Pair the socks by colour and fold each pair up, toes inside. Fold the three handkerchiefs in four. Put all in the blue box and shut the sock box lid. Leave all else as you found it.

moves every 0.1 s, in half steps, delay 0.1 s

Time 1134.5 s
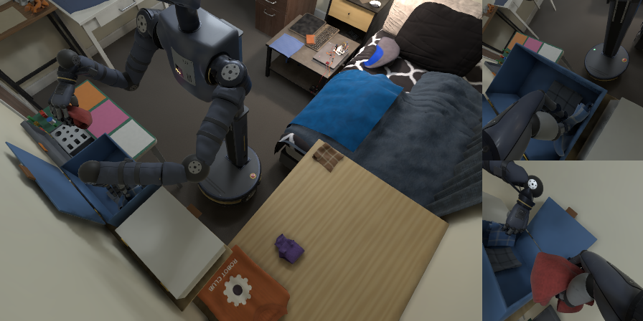C565 R332702387493593463483462409018t514532625i521565625m504564625r487559622l472561610e358733465 L385732323520589459539454420000t514462625i523449626m505448627r488456620l473451609e458689329

L492510506497496500500
L492510509500496500500
L489508509500496500500
L488506511500496500500
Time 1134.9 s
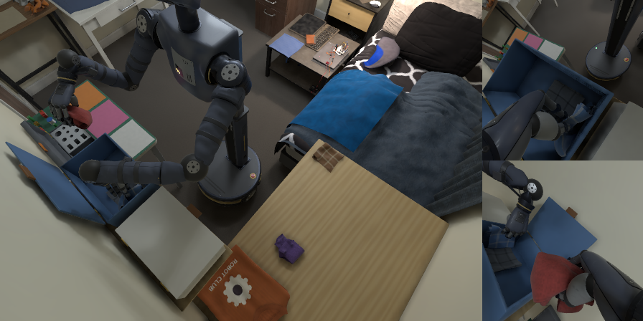C565 R332702387493593463483462409018t514532625i521565625m504564625r487559622l472561610e358733465 L383735324522588459542453422000t514462625i523449626m505448627r488456620l473451609e457690330

L487506512500494500500
L484506513500494500500
L483506514500494500500
L481506516500494500500
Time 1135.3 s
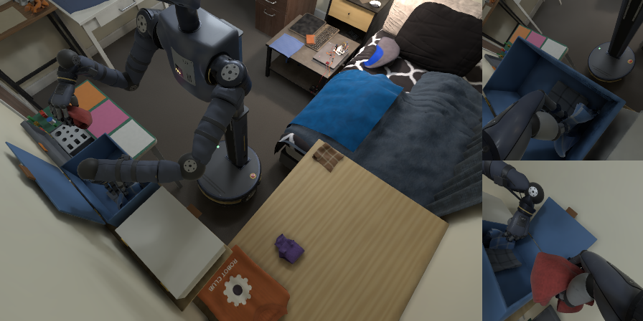C565 R332702387493593463483462409018t514532625i521565625m504564625r487559622l472561610e358733465 L380736327524588459545453424000t514462625i523449626m505448627r488456620l473451609e454691331

L481506516500494500500
L483508514499494502500
L483510517499494502500
L484510515500494500500e485500508
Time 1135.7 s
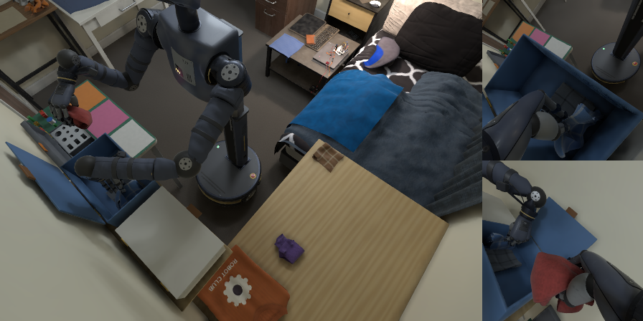C565 R332703387493593463483462409018t514532625i521565625m504564625r487559622l472561610e358733465 L375738331525588460549453427000t514462625i523449626m505448627r488456620l473451609e449692334

L484512513500492500500e484496507
L484512513500492500500
L485514511500492500500
L485516511500492500500
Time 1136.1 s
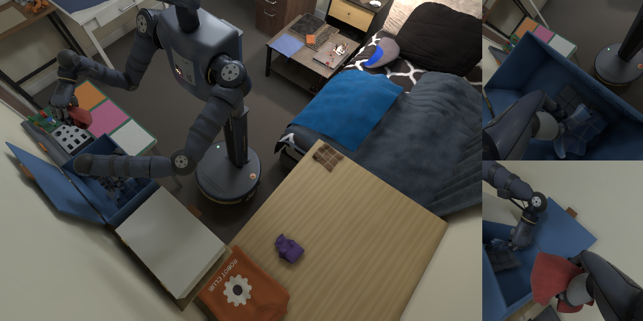C565 R332702387493593463483462409018t514532625i521565625m504564625r487559622l472561610e357733465 L372740333528588462552453429000t514462625i523449626m505448627r488456620l473451609e447691335

L487516512500492500500
L488514511500494500500
L488514511499494502500
L487514510499492502500
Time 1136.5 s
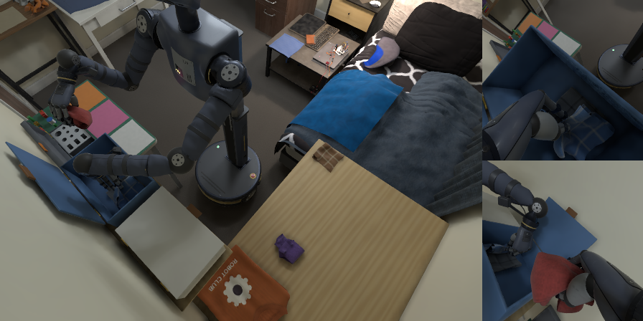C565 R332702387493593463483462409018t514532625i521565625m504564625r487559622l472561610e357733465 L369744336530588464556453432000t514462625i523449626m505448627r488456620l473451609e444693338

L488514508500492500500
L491514508502492501500
L491514508502494501500
L492514506500494500500
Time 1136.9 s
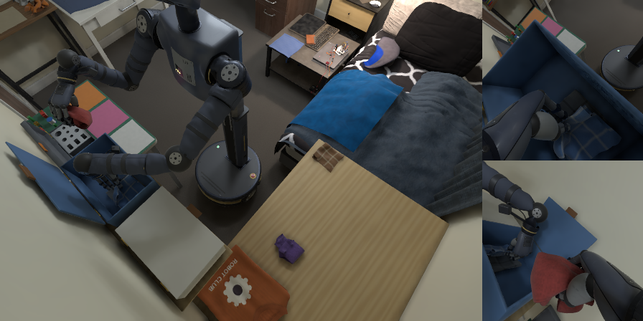C565 R332702387493593463483462409018t514532625i521565625m504564625r487559622l472561610e357733465 L367747338532588465560453436000t514462625i523449626m505448627r488456620l473451609e442694340

L492512506500494500500
L492512506500494500500
L493510505500494500500
L496508505500494500500
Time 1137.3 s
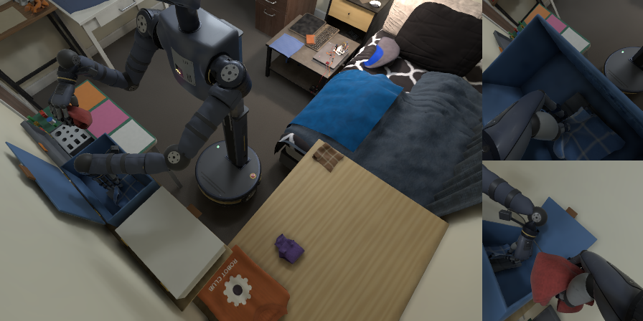C565 R332702387493593463483462409018t514532625i521565625m504564625r487559622l472561610e357733465 L365751339534588467564453439000t514462625i523449626m505448627r488456620l473451609e440695342

L497506503499496502500
L499504502499498502500
hold
hold
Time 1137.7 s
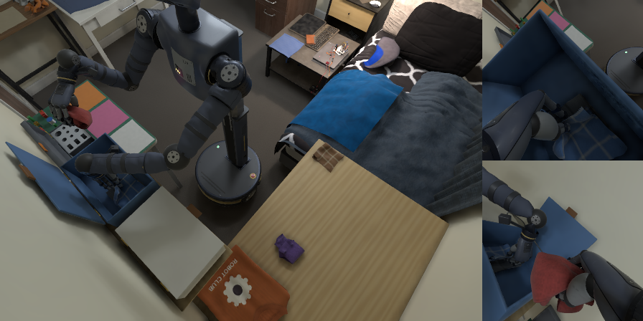C565 R332702387493593463483462409018t514532625i521565625m504564625r487559622l472561610e357733465 L364752340534588468565453441000t514462625i523449626m505448627r488456620l473451609e440696342

L497500503497508495500
L498502506492514491500
L498502506489518491500
L498502506489518491500
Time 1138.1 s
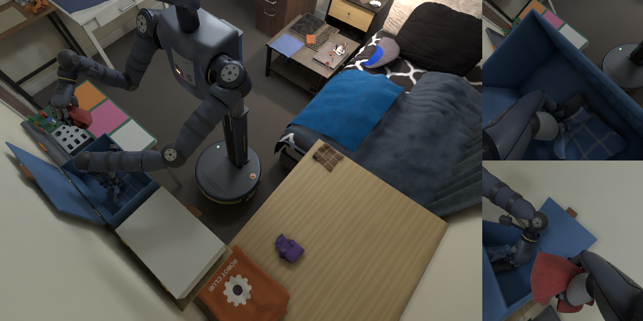C565 R332703387493593463483462409018t514532625i521565625m504564625r487559622l472561610e357733465 L364752340535585461557447437000t514462625i523449626m505448627r488456620l473451609e436695345

L496502507t504471487i497514494m500507495r500497500l499497500
L496504507t502485495i498504498m500503497r499494501l500496500
L496502507500500500500t501505499i499491500m499491499r499481503l499485501
L495500506t501500499i499498499m499499499r500491501l500495500
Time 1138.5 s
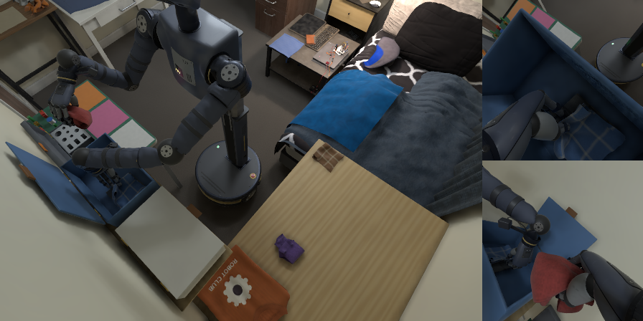C565 R332702387493593463483462409018t514532625i521565625m504564625r487559622l472561610e357733465 L363753342536583457553444436001t514461625i522445626m504445626r487447622l472445610e434694347

L495500506t501509499i499488499m499491499r501492499l500493499
L495498506t500513500i499487499m500489500r501493499l501492499
Lt500511500i500490500r500491500
L499498502r499492500l500491500
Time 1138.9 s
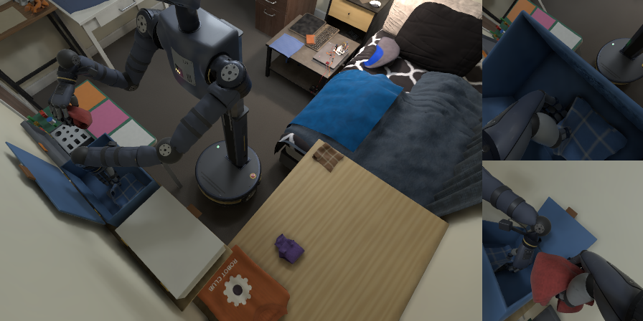C565 R332703387493593463483462409018t514532625i521565625m504564625r487559622l472561610e357733465 L362752343536583457553444437023t515471624i521434625m504434625r488437621l472436609e433694348

L495500506503500503500l500495500
L488498511506498505500r500498500
L484496513508494507500
L484496513509492508500
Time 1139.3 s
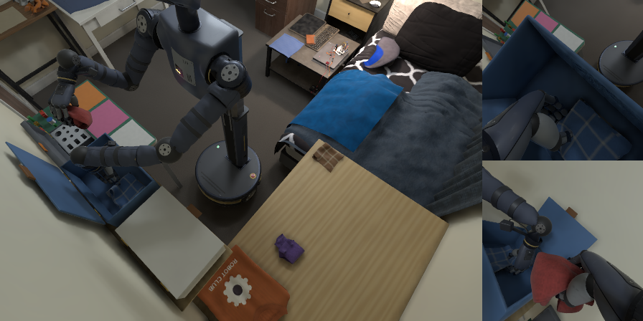C565 R332702387493593463483462409018t514532625i521565625m504564625r487559622l472561610e357733465 L360752344534585460555447436028t515475624i521432626m504432626r487431621l472429609e433694348

L489494509511494509500
L495490503509494511500
L500484500511492512500
L501476498512492510500
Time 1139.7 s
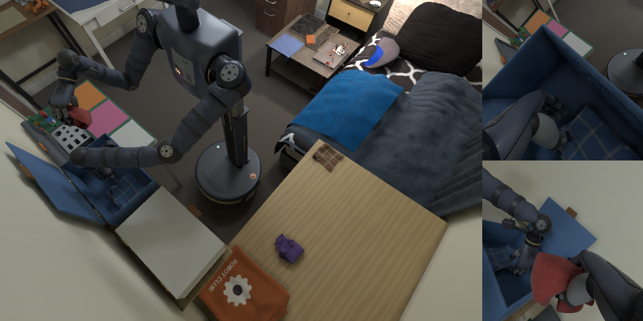C565 R332703387493593463483462409018t514532625i521565625m504564625r487559622l472561610e357733465 L357751346530590468562456435028t515475624i521432626m504431626r488431621l472429609e434695348

L501472498511492509500
L500470500508494509500
L500472500506494508500
L500476500506496505500
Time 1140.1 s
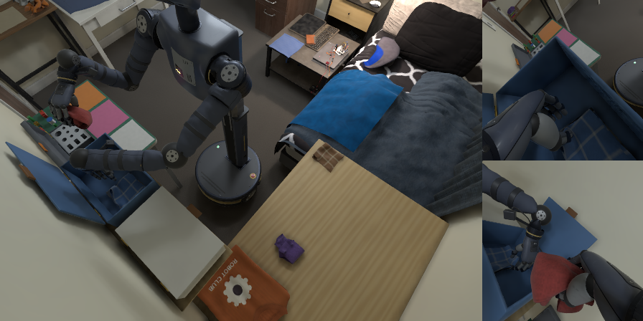C565 R332702387493593463483462409018t514532625i521565625m504564625r487559622l472561610e357733465 L357745346524594476569466436028t515475624i521432626m504431626r488431621l472429609e438696344

L501486498505498504500
hold
hold
hold
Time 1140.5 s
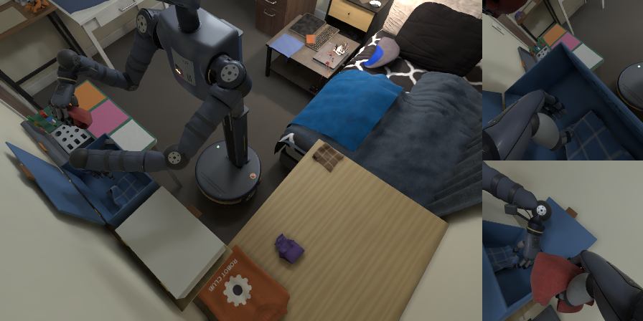C565 R332702387493593463483462409018t514532625i521565625m504564625r487559622l472561610e357733465 L357742346522595479571469436028t515475624i521432626m504431626r488431621l472429609e440695342

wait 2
L506500500
L513500498502500501500
L517502496503500503500
L517502496503500503500e523504485
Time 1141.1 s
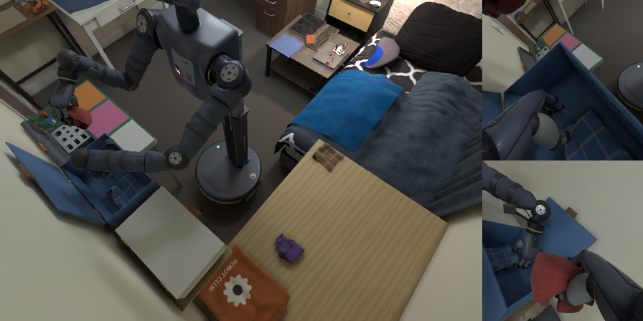C565 R332703387493593463483462409018t514532625i521565625m504564625r487559622l472561610e357733465 L358742346522595479571470436028t515475624i521432626m504431626r488431621l472429609e441696342

L517502496503500503500
L516504493505500504500
L516506493505500504500
L516506490505500504500
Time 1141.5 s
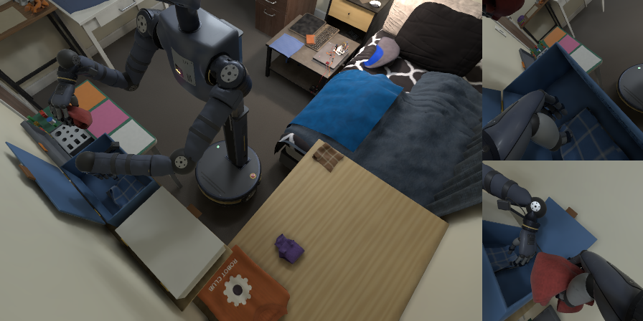C565 R332702387493593463483462409018t514532625i521565625m504564625r487559622l472561610e357733465 L362743345519596482571474435028t515475624i521432626m504431626r488431621l472429609e446698339

L515508492505500504500
L515510489503500505500
L512510489502500504500
L512512489502500501500
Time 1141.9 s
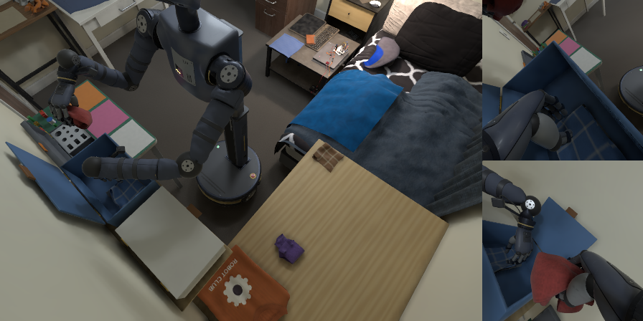C565 R332702387493593463483462409018t514532625i521565625m504564625r487559622l472561610e357733465 L365745343515598485572478434028t515475624i521432626m504431626r488431621l472429609e452701336

L508516488
L503520484
L500518484
L495512488
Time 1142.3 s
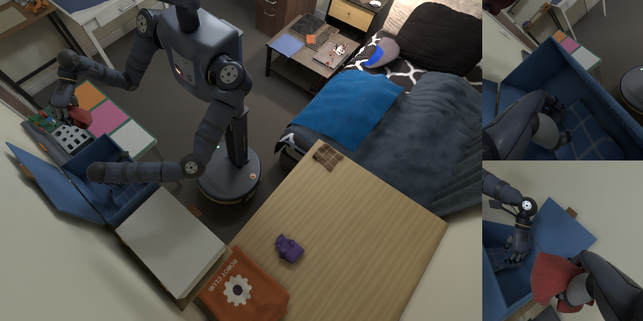C565 R332702387493593463483462409018t514532625i521565625m504564625r487559622l472561610e357733465 L367748340515598485572479434028t515475624i521432626m504431626r488431621l472429609e453702336

L489508485
L485506484
L485506484
L485506484
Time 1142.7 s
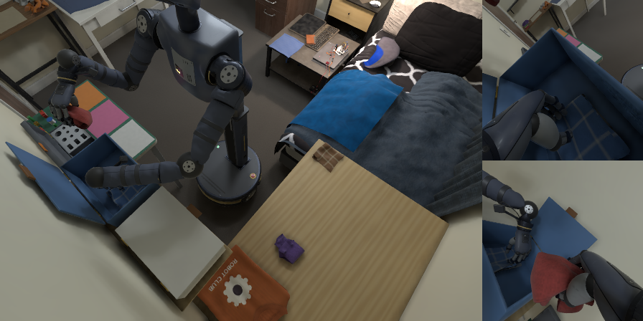C565 R332702387493593463483462409018t514532625i521565625m504564625r487559622l472561610e357733465 L365751337515598486572479434028t515475624i521432626m504431626r488431621l472429609e450701338

L483506486
L485508487
L485510490
L488510492
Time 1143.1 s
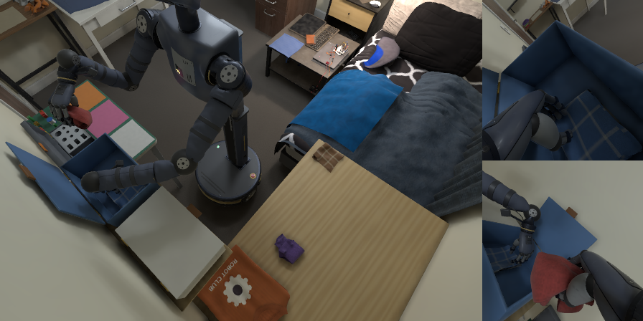C565 R332702387493593463483462409018t514532625i521565625m504564625r487559622l472561610e357733465 L361752334516598486572479434028t515475624i521432626m504431626r488431621l472429609e445700340

L491510495
L495512496
L496514499
L497514500
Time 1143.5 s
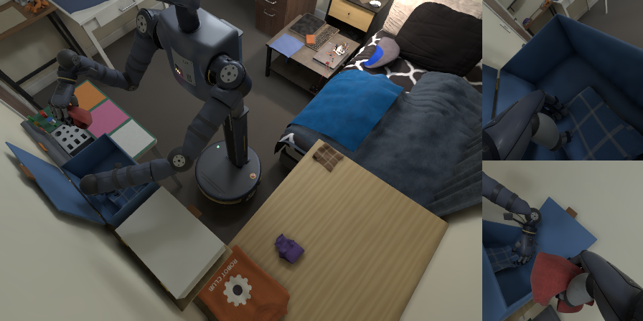C565 R332702387493593463483462409018t514532625i521565625m504564625r487559622l472561610e357733465 L359755332515598485572479434028t515475624i521432626m504432625r488431621l472429609e442699342

L498512499
L498510499
L500506500
hold
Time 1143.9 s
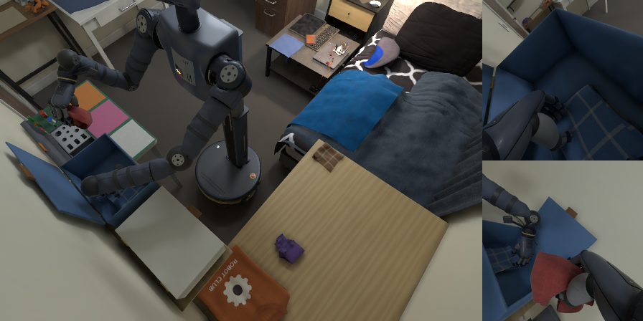C565 R332702387493593463483462409018t514532625i521565625m504564625r487559622l472561610e357733465 L358757332515598485572479434028t515475624i521432626m504432625r488432621l472429609e441700343

L502494501
L502486501r500498501
L502476501
L502468501r500499500
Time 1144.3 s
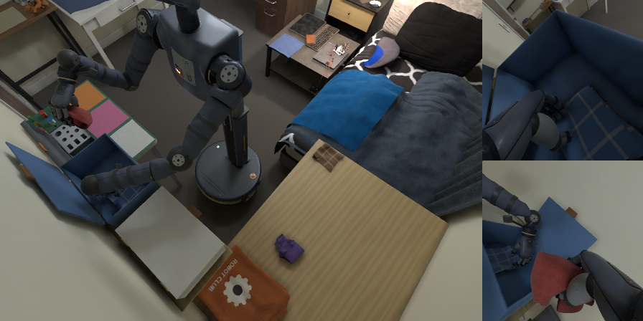C565 R332703387493593463483462409018t514532625i521565625m504564625r487559622l472561610e357733465 L359756333515598485572479434028t515475624i521432626m504432625r488431622l472429609e442699342

L503464503r500501500
L506464505
L508462507
L509462505e513484485
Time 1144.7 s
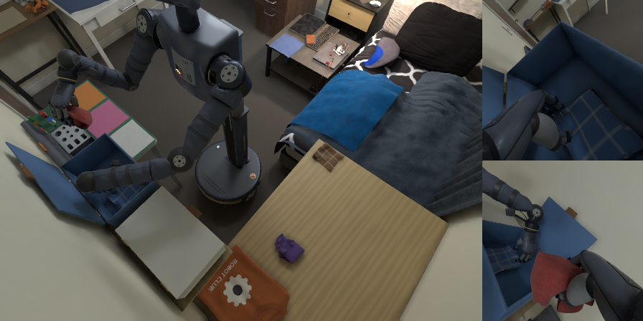C565 R332702387493593463483462409018t514532625i521565625m504564625r487559622l472561610e357733465 L359749333515598485572479434028t515475624i521432626m504432625r488431622l472429609e443698341

L509462505
L510464506
L512466508
L511470509
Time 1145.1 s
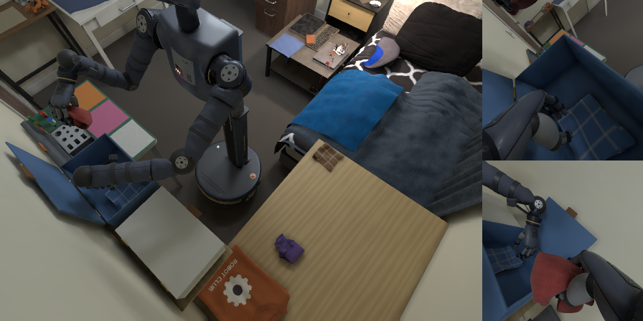C565 R332703387493593463483462409018t514532625i521565625m504564625r487559622l472561610e358733465 L361740335515598485572479434028t515475624i521432626m504432625r488431622l472429609e447695337

L510476506
L507480504
L503488503
hold
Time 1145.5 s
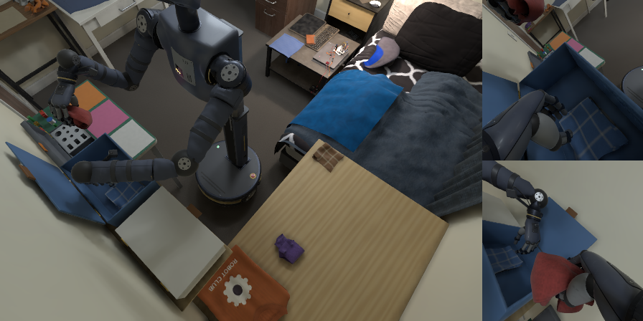C565 R332702387493593463483462409018t514532625i521565625m504564625r487559622l472561610e358733465 L363735336515598485572479434028t515475624i521432626m504432625r488431622l472429609e448694336

hold
hold
hold
R500498500501498498500 L503490500502498501500t500508500i500491500m500491500r500491500l500491500
R500500500501496498500 L506480500503496503500t500511500i500489500m500489500r500490500l500490500
